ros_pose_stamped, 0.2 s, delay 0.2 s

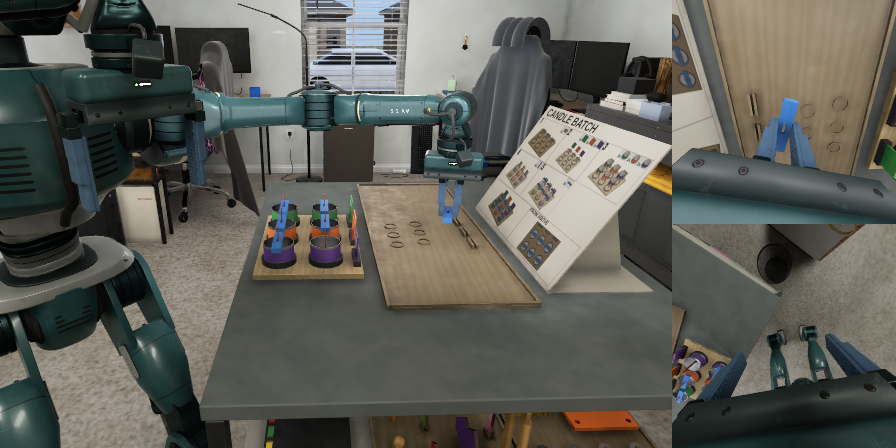R 417 1 275, 0 0 -100, 0 -100 0, 110. L 440 617 83, 0 1 -100, -87 -49 0, 17. Base. Camera 894 -210 430, -63 67 -38, 73 69 0
right_pose: {position: {x: 0.4166, y: 0.0013, z: 0.2750}, orientation: {x: -1.000, y: 0.000, z: 0.000, w: 0.000}}
right_gripper: {position: 0.1100}
left_pose: {position: {x: 0.4396, y: 0.6166, z: 0.0828}, orientation: {x: -0.863, y: 0.506, z: 0.003, w: 0.004}}
left_gripper: {position: 0.0172}
base: {forward: 0.0000, left: 0.0000, turn_left: 0.000}

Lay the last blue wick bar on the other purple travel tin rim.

right_pose: {position: {x: 0.4164, y: 0.0011, z: 0.2751}, orientation: {x: -1.000, y: 0.000, z: 0.000, w: 0.000}}
left_pose: {position: {x: 0.4056, y: 0.5475, z: 0.1265}, orientation: {x: -0.882, y: 0.472, z: 0.001, w: 0.001}}
left_gripper: {position: 0.0082}
base: {forward: -0.0001, left: 0.0001, turn_left: 0.000}
